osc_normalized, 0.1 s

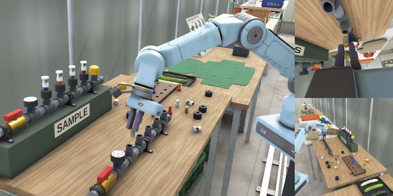R 790 62 131, 35 21 -92, -51 86 1, 12. Base. Camera 1078 882 571, -35 -86 -37, -93 36 5

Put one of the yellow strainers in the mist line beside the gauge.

[0.004, 0.002, 0.001, 0.000, 0.000, 0.000, 0.74, 0.000, 0.000, 0.000]
